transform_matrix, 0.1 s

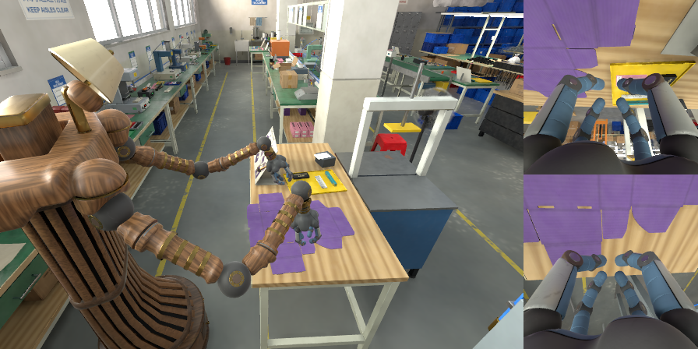R 798 -312 141, 17 -4 -98, 49 -86 12, 29, tips 0 -24 179, 24 0 179, 0 24 179, -24 0 179. L 922 155 148, 45 -12 -88, -42 85 -33, 40, tips 0 30 179, 29 0 179, 0 -30 179, -29 0 179. Base. Camera 299 -991 1019, 32 78 -54, 93 -38 0
right matrix: 0.855 0.490 0.169 0.798 0.502 -0.864 -0.039 -0.312 0.127 0.119 -0.985 0.141; gripper: 0.029; thumb: 0.000 -0.024 0.179; index: 0.024 0.000 0.179; middle: 0.000 0.024 0.179; ring: -0.024 0.000 0.179
left matrix: -0.788 -0.417 0.453 0.922 -0.518 0.847 -0.121 0.155 -0.334 -0.330 -0.883 0.148; gripper: 0.040; thumb: 0.000 0.030 0.179; index: 0.029 0.000 0.179; middle: 0.000 -0.030 0.179; ring: -0.029 0.000 0.179
base: 0.000 0.000 0.000

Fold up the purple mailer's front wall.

right matrix: 0.855 0.490 0.169 0.798 0.502 -0.864 -0.039 -0.312 0.127 0.118 -0.985 0.126; gripper: 0.030; thumb: 0.000 -0.025 0.180; index: 0.025 0.000 0.179; middle: 0.000 0.025 0.179; ring: -0.025 0.000 0.179
left matrix: -0.788 -0.417 0.453 0.922 -0.518 0.847 -0.121 0.155 -0.334 -0.330 -0.883 0.134; thumb: 0.000 0.029 0.178; middle: 0.000 -0.029 0.179
